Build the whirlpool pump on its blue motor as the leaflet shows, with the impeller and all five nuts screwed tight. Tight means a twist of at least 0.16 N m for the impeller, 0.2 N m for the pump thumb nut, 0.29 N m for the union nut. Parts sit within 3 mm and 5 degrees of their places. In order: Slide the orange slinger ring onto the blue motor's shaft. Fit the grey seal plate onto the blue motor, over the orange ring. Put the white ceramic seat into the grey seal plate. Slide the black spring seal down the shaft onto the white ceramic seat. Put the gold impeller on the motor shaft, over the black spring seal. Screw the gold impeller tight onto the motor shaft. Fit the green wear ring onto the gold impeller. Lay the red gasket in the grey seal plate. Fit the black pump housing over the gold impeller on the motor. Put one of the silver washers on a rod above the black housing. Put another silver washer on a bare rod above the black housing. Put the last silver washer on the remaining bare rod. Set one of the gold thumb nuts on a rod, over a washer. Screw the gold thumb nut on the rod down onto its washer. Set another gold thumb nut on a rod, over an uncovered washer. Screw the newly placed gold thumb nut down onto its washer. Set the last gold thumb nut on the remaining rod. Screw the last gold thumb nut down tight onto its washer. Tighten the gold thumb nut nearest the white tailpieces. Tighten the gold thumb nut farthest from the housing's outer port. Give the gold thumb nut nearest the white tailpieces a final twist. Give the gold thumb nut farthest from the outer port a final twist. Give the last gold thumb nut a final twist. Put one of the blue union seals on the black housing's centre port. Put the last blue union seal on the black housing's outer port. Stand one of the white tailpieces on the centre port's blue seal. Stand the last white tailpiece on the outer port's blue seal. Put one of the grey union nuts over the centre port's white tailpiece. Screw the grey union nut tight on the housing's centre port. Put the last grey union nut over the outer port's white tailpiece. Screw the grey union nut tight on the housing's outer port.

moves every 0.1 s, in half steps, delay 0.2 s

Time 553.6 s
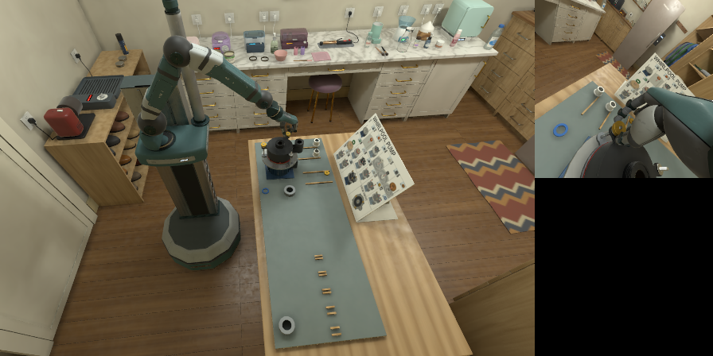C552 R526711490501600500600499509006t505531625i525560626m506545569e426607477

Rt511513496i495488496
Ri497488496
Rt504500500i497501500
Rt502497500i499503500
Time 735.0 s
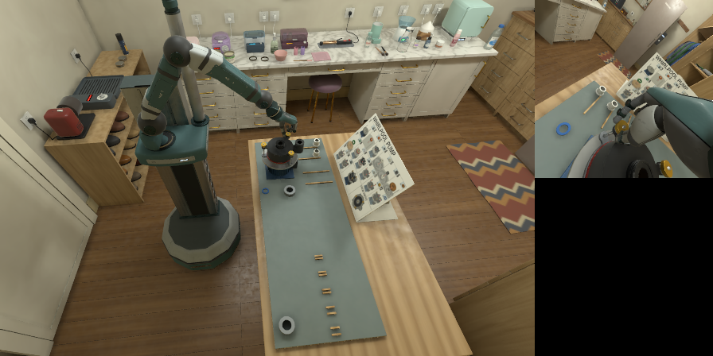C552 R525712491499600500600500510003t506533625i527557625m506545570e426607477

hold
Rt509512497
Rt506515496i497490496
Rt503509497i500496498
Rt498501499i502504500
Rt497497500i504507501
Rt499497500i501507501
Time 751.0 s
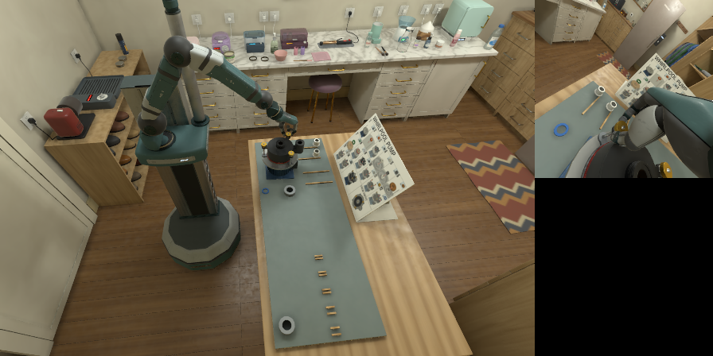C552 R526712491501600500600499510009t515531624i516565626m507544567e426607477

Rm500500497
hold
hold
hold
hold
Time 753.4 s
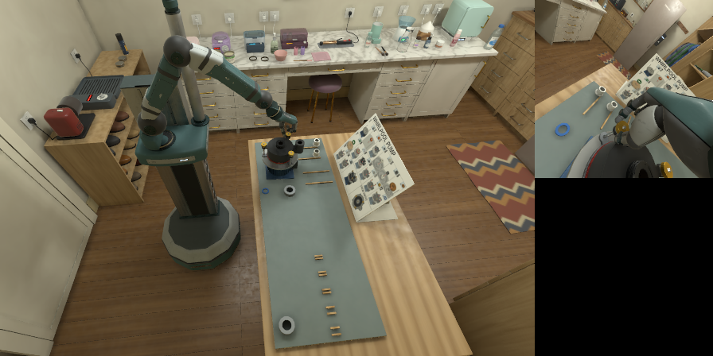C552 R525712491500600500599500510005t507532625i523560625m507544569e426607477

Rt499495501i497505501
R499498487t497490501i497509501
Rt496489502i497510501
R499500493t495493501i501505500
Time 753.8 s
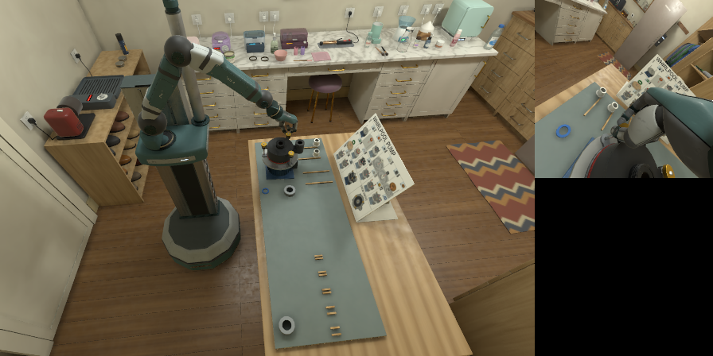C552 R526712492500600500599500511000t521538623i518559625m507544570e426607478

Rt490498500i508500500
Rt485503500i513496500
R500500500t485507500i514493500
Rt491509500i508492500
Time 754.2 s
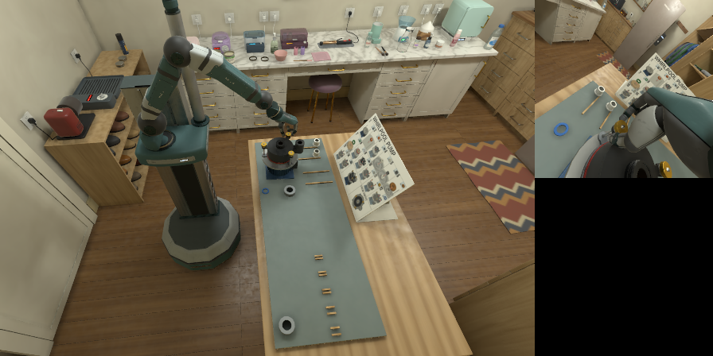C552 R526712490501600500600499510015t514527625i518569626m507544570e426607477

Rt501511499i500490498
Rt509514498i494487496
Rt512515498i493486496
Rt513509499i495492498
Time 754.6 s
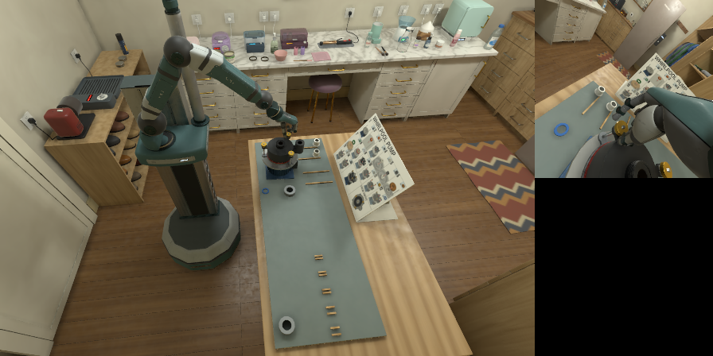C552 R526712491500600500600500510003t500534625i530560626m507544570e426607477

hold
Ri495493497
R501500499t511511498
Rt510512497i496493497
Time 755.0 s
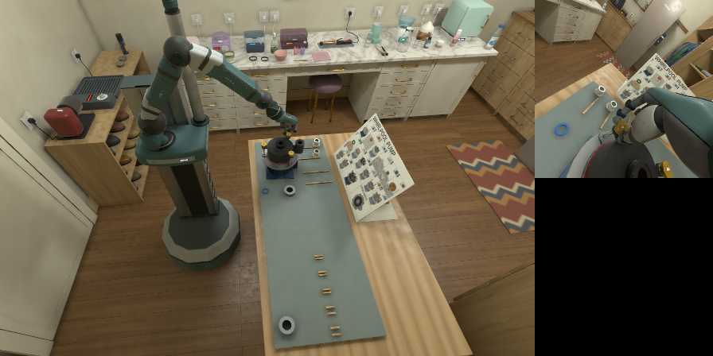C552 R525712491500600500599500510001t502535625i527557625m507544570e426607477

Rt510512496i496492496
Ri496492496
Ri496491496
Ri496491497
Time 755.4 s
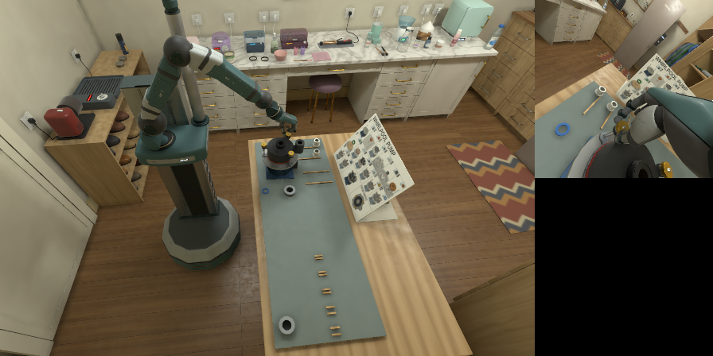C552 R525712491500600500599500510004t507533625i525559625m507544570e426607477

Rt500499500i500505501
Rt494496499i502508500
Rt493496499i503507500
Rt493499499i504503500
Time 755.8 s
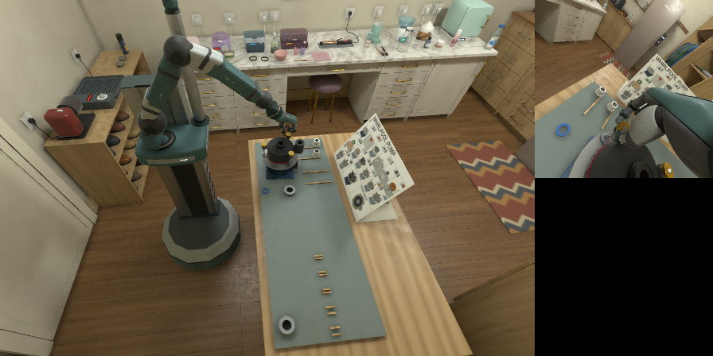C552 R525712491500600500599500510004t513533625i522560625m507544570e426607477

Rt494502500i506498501
Rt493505500i506496500
Rt496506500i504495500
Rt501508500i499493499
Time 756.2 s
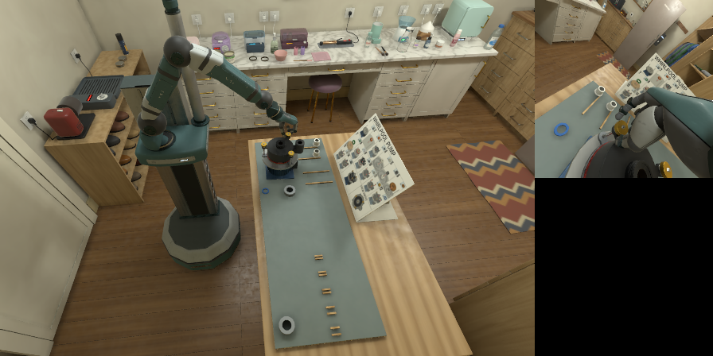C552 R526712490501600500600500510011t503529624i527566626m507544570e426607477

Rt508511499i495489498
Rt512514498i493486496
Rt513509499i494491497
hold
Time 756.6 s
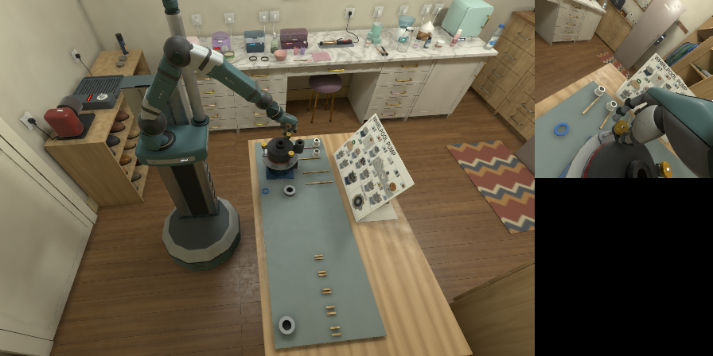C552 R526712490500600500600500510002t500535624i530560625m507544570e426607477

Ri496492497
hold
hold
Rt512510499i496492497
hold
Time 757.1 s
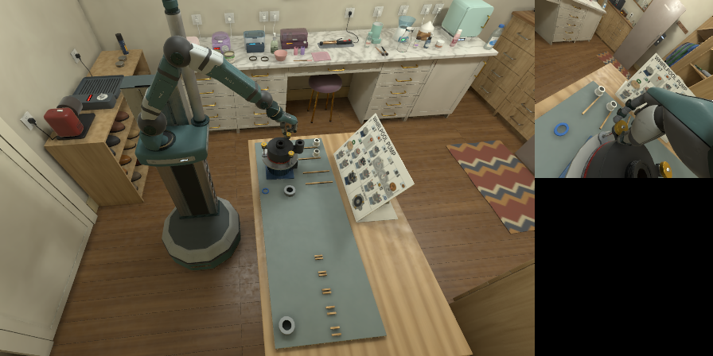C552 R526712490501600500599499510002t502534625i527558625m507544570e426607477

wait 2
Rt505514497i497490497
Rt500507498i500497499
Rt495501499i504503500
Rt495499499i504505500
Rt499497499i500507500
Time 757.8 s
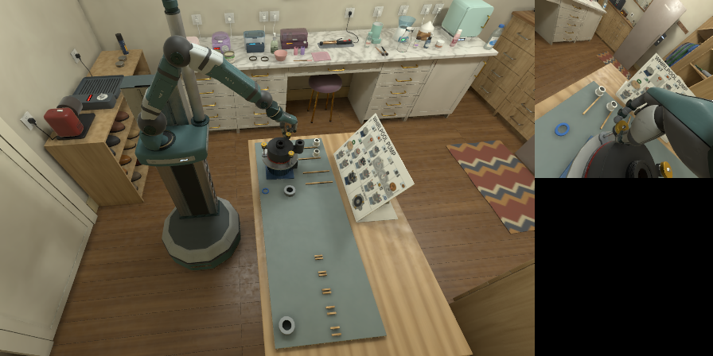C552 R525712491500600500599500510004t506533625i526559626m507544570e426607477

Rt506495499i494507500
Rt512495500i489506500
Rt512496500i489504500
Rt499500500i500499500m500500501
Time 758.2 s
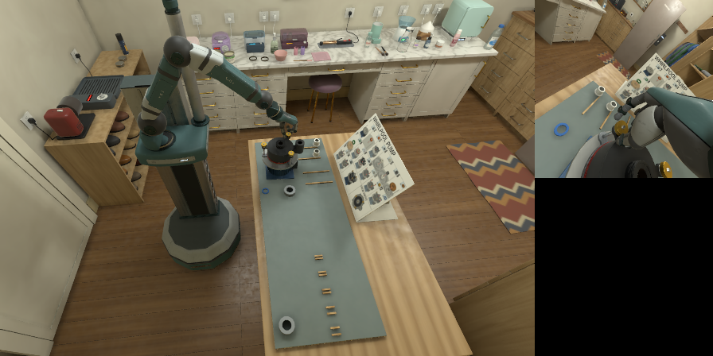C552 R526712490501600500600500510010t504530624i527566626m507544570e426607477

Rt502498500i497500500m499499504
Rt502498500i497499500
Rt504499500i496499500
Rt502500500i498499500
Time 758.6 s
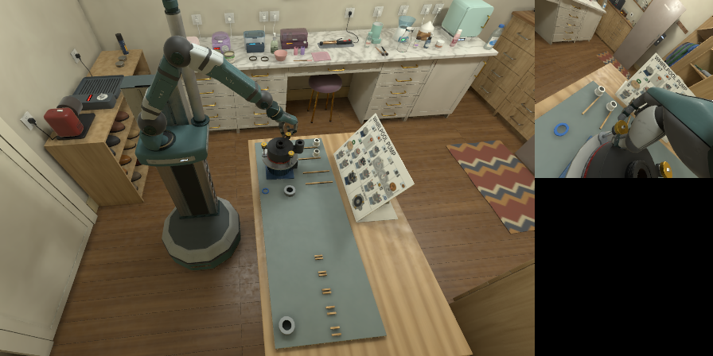C552 R526712490501600500600500510014t511527624i520568626m507544571e426607477

hold
hold
Rt501497500i500502500
Rt500497500
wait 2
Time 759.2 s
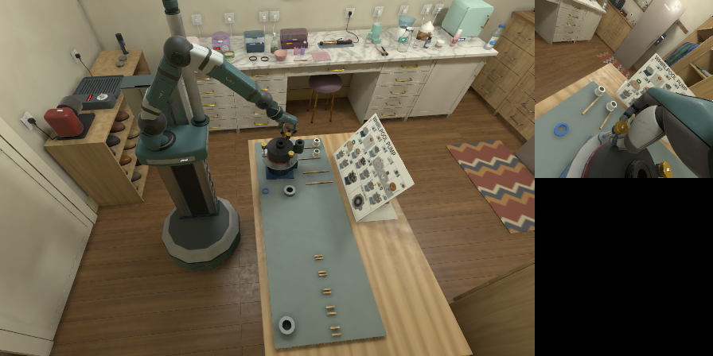C552 R526712491501600500600499510017t515525625i515569626m506543574e426607477

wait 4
R500500500496494501500
R500498500490488501500
R500498503486482499500
R500498503483476496500
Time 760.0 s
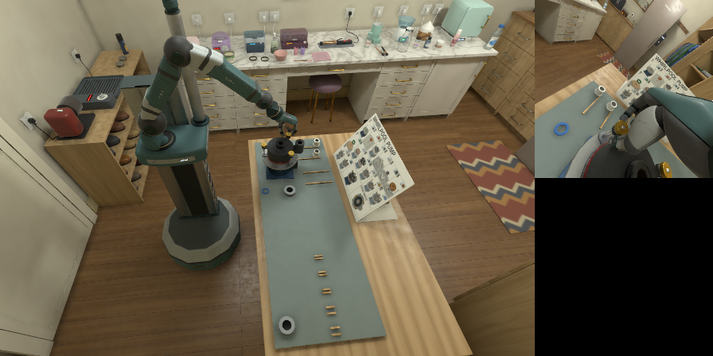C552 R526712490500600499599500512019t515523625i515570626m506543574e426607477

R500498503483476496500
R499498501483478496500
R499500501488482495500
R499500501492486497500
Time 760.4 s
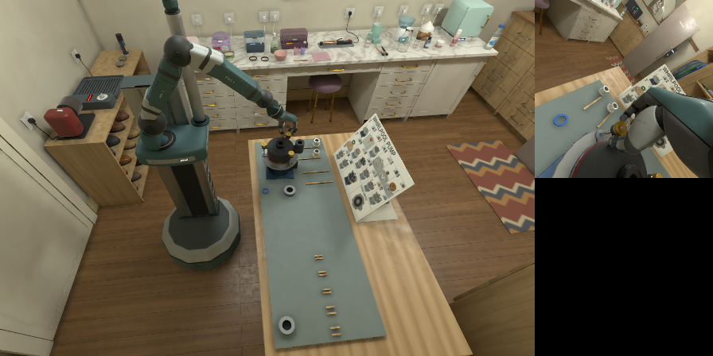C552 R526712490503599487596500528019t515523625i515570626m506543574e426607478

hold
R500500500499498499500
hold
hold
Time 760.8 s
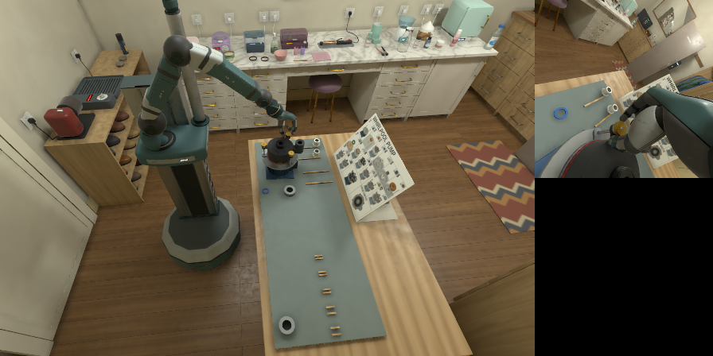C552 R526711490507598481593501537019t515523625i515570626m506543574e426607478

Rt500506500i500493500
hold
Rt500506500i500493500
Rt500505500i500497499
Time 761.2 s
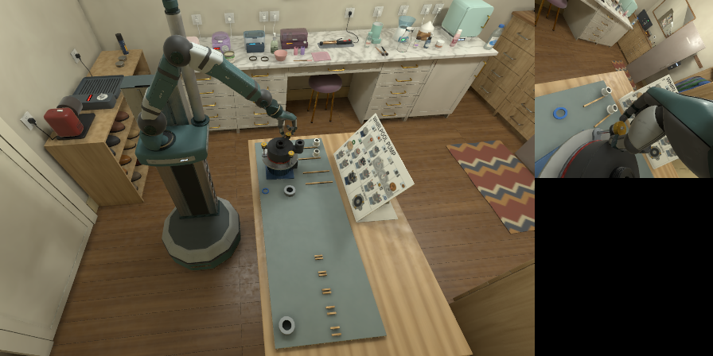C552 R526711490508598481593500538017t515524625i515569626m506543574e426607478

Rt501505499i501492498
Rt501513496i502484495m500500498
Rt502521492i504476491m500500497
Rt502523492i504475490m500500497
Rt502523492i504475490m500500497
Rm500500497
Rm500500497
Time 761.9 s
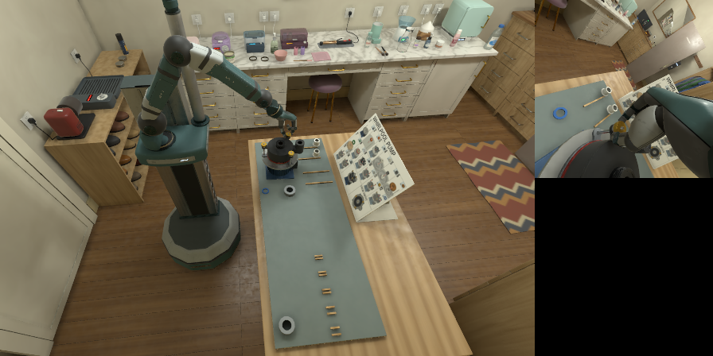C552 R526712490508598481593500537009t515530624i516563626m506543571e426607478

Rm500500497
hold
Rt503523492m500500497
R499498501503506503500
R500498500508512503500
